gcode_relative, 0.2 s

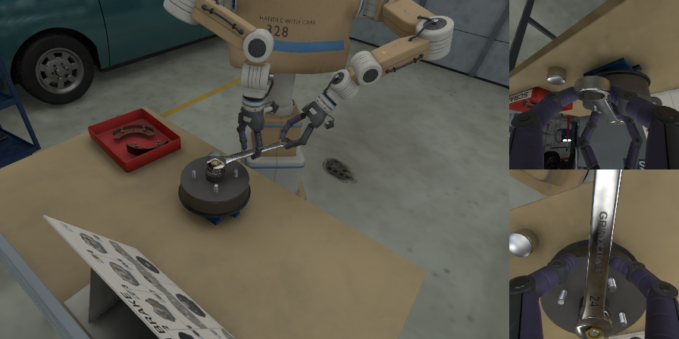R 408 -168 157, 0 0 -100, 90 44 0, 35, tips 0 -26 146, 0 25 147. L 362 -46 156, 11 -63 -77, 98 18 -1, 28, tips 0 21 145, 0 -24 146. Base. Camera 1166 -286 744, -75 14 -65, 11 99 8

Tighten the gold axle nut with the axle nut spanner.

T1 G91 G1 X2.6 Y0.8 Z0.1 A0.0 B0.1 C-1.2 S34.3
T2 G91 G1 X4.3 Y2.0 Z0.1 A0.0 B0.0 C-1.2 S13.6
